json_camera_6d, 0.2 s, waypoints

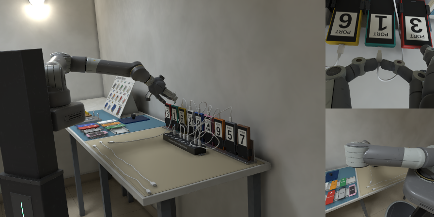R 62 -53 2012, 72 53 45, -45 -14 88, 4, tips 0 -16 159, 30 94 176, 0 11 161, -30 106 172. Base. Camera 537, -7 -98 -19
{"arm": {"position": [0.062, -0.053, 2.012], "rotation": [-0.532, 0.835, -0.137, -0.447, -0.140, 0.883], "gripper": 0.004, "thumb": [0.000, -0.016, 0.159], "index": [0.030, 0.094, 0.176], "middle": [0.000, 0.011, 0.161], "ring": [-0.030, 0.106, 0.172]}, "base": [0.000, 0.000, 0.000]}

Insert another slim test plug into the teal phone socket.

{"arm": {"position": [0.062, -0.052, 2.012], "rotation": [-0.532, 0.835, -0.138, -0.448, -0.140, 0.883], "gripper": 0.000, "thumb": [0.000, -0.009, 0.154], "index": [0.030, 0.093, 0.177], "middle": [0.000, 0.001, 0.155], "ring": [-0.030, 0.108, 0.171]}, "base": [0.000, 0.000, 0.000]}
